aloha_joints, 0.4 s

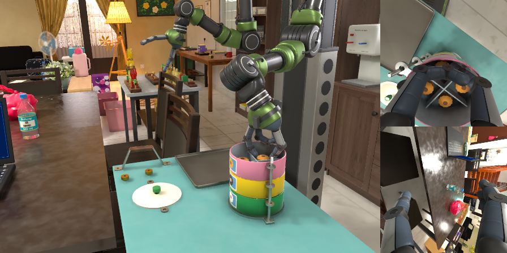R joints 12 -13 135 0 -109 0, 475 -305 1146, 79 -17 -59, 58 -12 80, 126, tips 0 -75 146, 12 74 147, -12 74 147. L joints 15 18 69 -37 -97 -98, 492 393 936, -21 -11 -97, -23 97 -6, 7, tips 0 21 146, 12 22 98, -12 -27 148. Torso joints 816. Base. Camera 1094 987 1288, -49 -81 -31, -85 53 -3
[0.262, 0.312, 1.207, -0.651, -1.689, -1.715, 0.06, 0.000, 0.021, 0.146, 0.012, 0.022, 0.098, -0.012, -0.027, 0.148, 0.212, -0.220, 2.359, 0.000, -1.900, 0.000, 1.00, 0.000, -0.075, 0.146, 0.012, 0.074, 0.147, -0.012, 0.074, 0.147, 0.816, 0.000, 0.000, 0.000]

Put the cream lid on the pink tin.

[0.263, 0.306, 1.249, -0.654, -1.717, -1.738, 0.05, 0.000, 0.021, 0.146, 0.012, 0.022, 0.098, -0.012, -0.027, 0.147, 0.212, -0.220, 2.359, 0.000, -1.900, 0.000, 1.00, 0.000, -0.075, 0.146, 0.012, 0.074, 0.147, -0.012, 0.074, 0.147, 0.816, 0.000, 0.000, 0.000]
